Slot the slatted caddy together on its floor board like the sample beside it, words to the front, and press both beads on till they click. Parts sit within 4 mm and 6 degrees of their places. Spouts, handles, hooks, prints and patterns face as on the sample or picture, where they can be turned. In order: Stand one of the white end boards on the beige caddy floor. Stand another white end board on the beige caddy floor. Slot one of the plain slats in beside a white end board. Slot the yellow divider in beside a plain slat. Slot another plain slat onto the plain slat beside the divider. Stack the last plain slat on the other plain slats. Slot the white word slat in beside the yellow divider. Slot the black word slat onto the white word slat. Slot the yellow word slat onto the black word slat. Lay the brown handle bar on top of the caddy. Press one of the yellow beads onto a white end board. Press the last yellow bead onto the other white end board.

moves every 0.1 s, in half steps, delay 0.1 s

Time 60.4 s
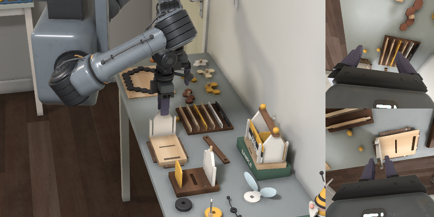C532 R505757659500600501525501403030e511651594 L515757702500600500597500524094e497665770

R523418463500472500500
R535438444500458500500
R545466431500448500500
R551490423500442500500e474484438
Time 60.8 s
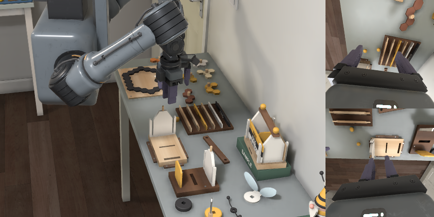C532 R512741647500600501552501415030e502640578 L515757702500600500597500524094e497665770

R550502420498440499500
R550504420498438499500
R552506419500438500500
R553506420500438500500
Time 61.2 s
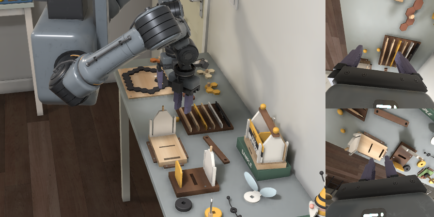C532 R524742629499600501585501447030e498639566 L515757702500600500597500524094e497665770

R552504422498438499500
R552504422498438499500e491516453
R550508420498438499500e500536444
R548518423500440500500e506546446
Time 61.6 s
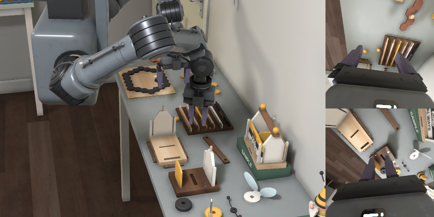C532 R535743612500600500600500491030e496643555 L515757702500600500597500524094e497665770

R541538436500450500500e511550458
R532558451498462499500e521560469
R520570470498474499500e525556481
R511572483500486500500e524554488
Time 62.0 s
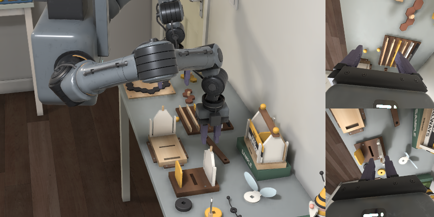C532 R542754601499600500598501521030e500655547 L515757702500600500597500524094e497665770

R505556494500494500500e520548490
R501538498e513534492
R502518501
hold
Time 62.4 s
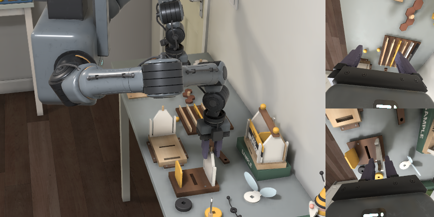C532 R543764600499600500597501524030e503663546 L515757702500600500597500524094e497665770

hold
hold
R500500500501500498470
hold
hold
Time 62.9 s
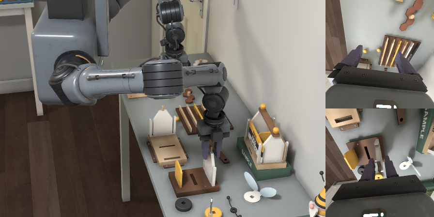C532 R543764600500600501597500523030e502663546 L515757702500600500597500524094e497665770

hold
hold
hold
hold
